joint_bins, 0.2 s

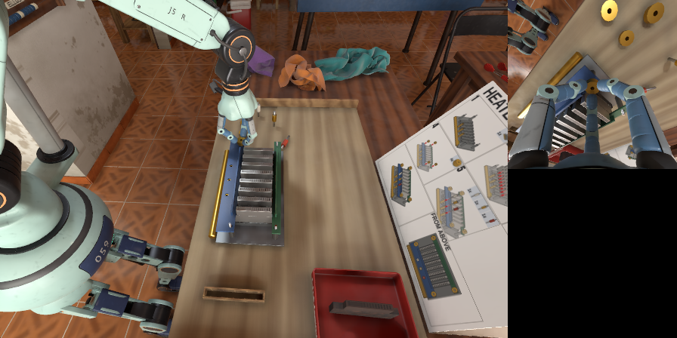R joints -31 21 99 -7 51 18, 411 246 95, 0 0 -100, 96 28 0, 18, tips 0 -18 146, 15 8 146, -15 8 146. Torso joints 217. Base. Camera 488 -250 566, -6 63 -77, 100 5 -3

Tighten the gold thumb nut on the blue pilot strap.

128 127 127 128 130 67 45 128 125 128 131 129 128 125 130 128 128 128 128 128
